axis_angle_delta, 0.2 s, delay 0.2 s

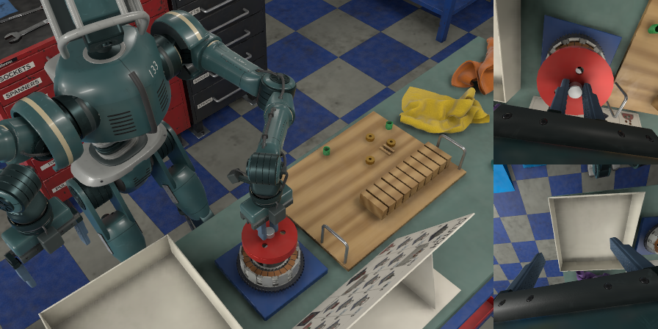R 361 -389 1187, 0 0 -100, 0 100 0, 110. L 538 -3 1023, 1 -1 -100, 14 99 0, 23. Base. Camera 1023 -509 2032, -49 46 -74, 73 68 -6

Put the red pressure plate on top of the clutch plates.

right position: 0.0 0.0 0.0
left position: 0.0 0.0 -1.5; rotation: 0.64 -0.53 -0.57 0.1; gripper: 0.0
base: 0.0 0.0 0.0
